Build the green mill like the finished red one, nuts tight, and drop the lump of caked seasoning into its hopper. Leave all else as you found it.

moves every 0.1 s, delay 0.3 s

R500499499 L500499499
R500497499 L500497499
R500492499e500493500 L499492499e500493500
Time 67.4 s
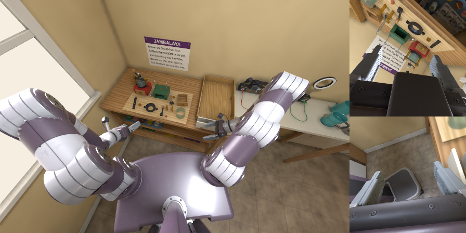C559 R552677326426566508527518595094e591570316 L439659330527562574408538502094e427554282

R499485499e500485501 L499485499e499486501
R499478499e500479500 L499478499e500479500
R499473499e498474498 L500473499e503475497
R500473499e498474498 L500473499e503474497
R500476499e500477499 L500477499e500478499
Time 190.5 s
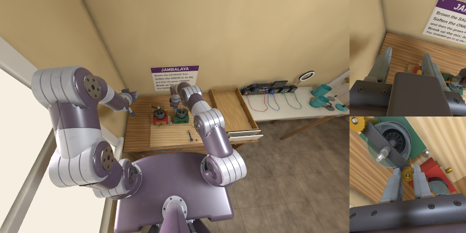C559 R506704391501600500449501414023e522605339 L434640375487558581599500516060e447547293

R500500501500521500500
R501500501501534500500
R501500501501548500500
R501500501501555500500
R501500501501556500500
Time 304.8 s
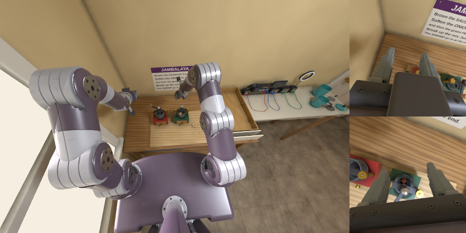C559 R514675404489586549584482551070e531572332 L435639376488557581599500515051e448547292

hold
hold
hold
hold
hold
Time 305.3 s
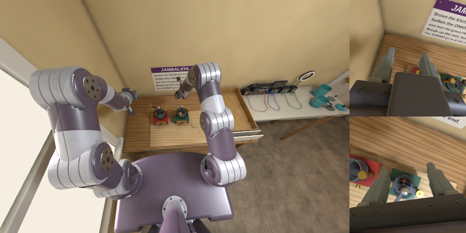C559 R514675404489586549584482551070e531572332 L435639376488557581599500515051e448547292

done
